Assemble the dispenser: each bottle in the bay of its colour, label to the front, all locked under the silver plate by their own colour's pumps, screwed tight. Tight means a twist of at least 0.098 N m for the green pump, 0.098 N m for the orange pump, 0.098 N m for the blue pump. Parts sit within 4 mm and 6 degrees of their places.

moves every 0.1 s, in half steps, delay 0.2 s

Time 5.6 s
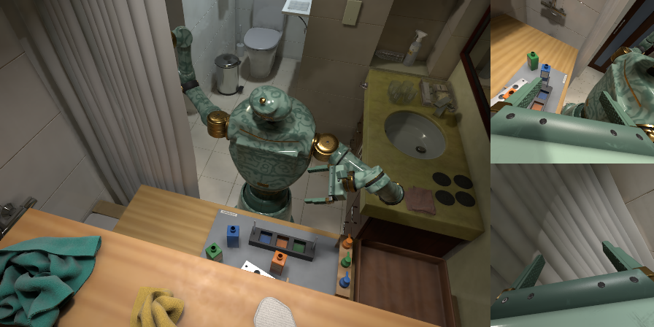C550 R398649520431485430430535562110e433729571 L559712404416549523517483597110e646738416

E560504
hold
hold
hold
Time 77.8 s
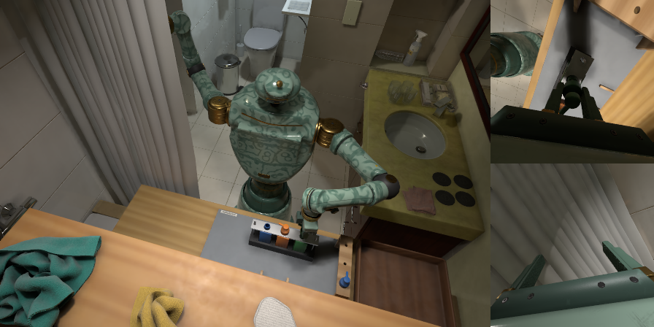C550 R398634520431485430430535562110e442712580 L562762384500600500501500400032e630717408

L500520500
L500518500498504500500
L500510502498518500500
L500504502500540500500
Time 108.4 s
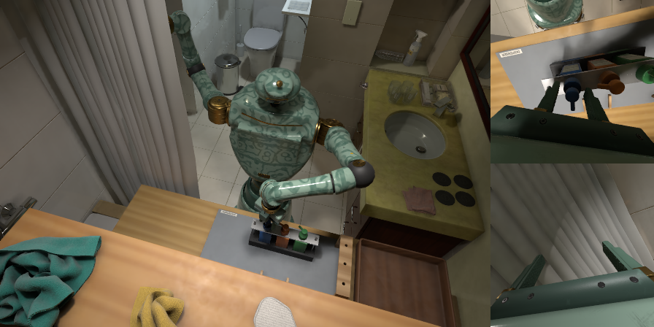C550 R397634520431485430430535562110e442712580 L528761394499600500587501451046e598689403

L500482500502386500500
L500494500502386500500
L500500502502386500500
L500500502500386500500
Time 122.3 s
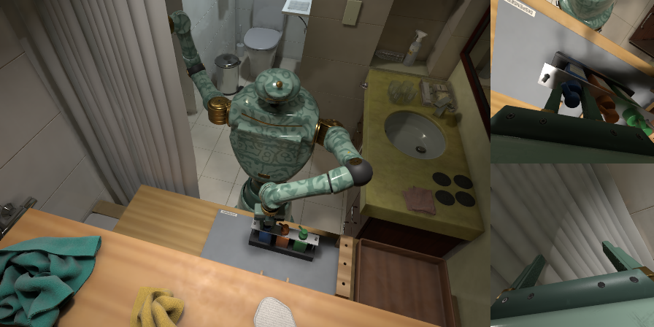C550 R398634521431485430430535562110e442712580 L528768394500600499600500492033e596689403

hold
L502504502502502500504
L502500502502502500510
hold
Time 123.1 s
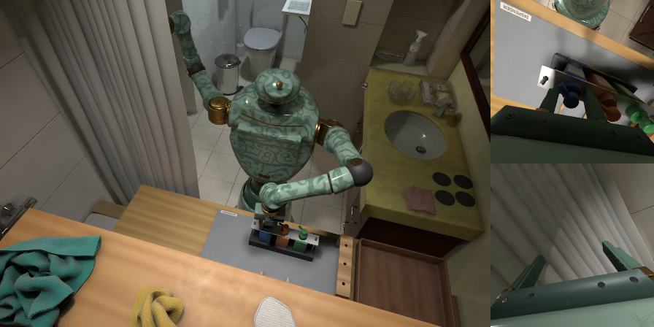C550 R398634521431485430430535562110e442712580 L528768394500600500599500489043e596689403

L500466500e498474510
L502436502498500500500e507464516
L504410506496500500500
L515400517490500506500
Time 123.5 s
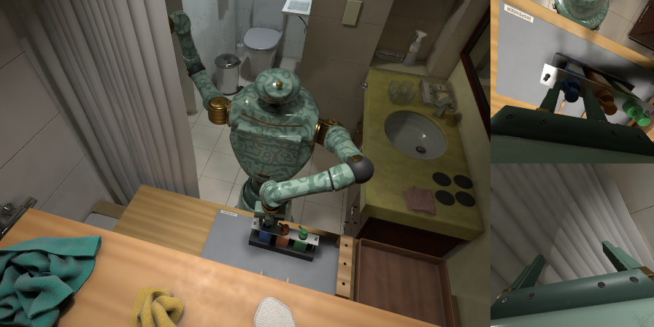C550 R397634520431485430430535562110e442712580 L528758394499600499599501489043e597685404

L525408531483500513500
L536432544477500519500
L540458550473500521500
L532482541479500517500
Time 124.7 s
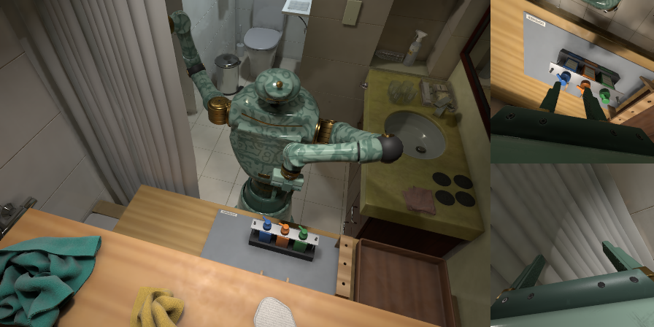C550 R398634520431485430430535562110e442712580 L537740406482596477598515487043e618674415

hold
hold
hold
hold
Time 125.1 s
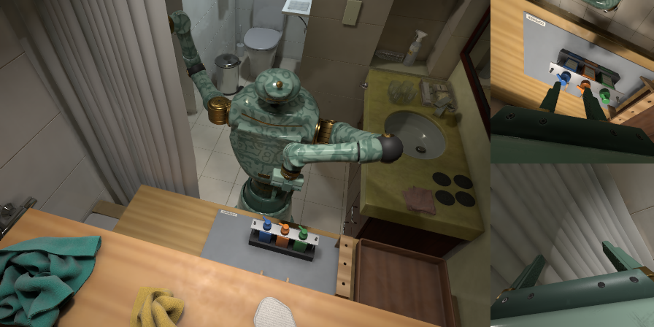C550 R398634520431485430430535562110e442712580 L537740406482596477598515487043e618674415

hold
hold
hold
hold
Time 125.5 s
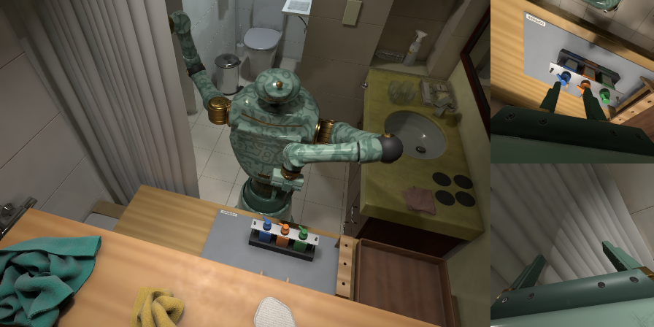C550 R398634520431485430430535562110e442712580 L537740406482596477598515487043e618674415

done
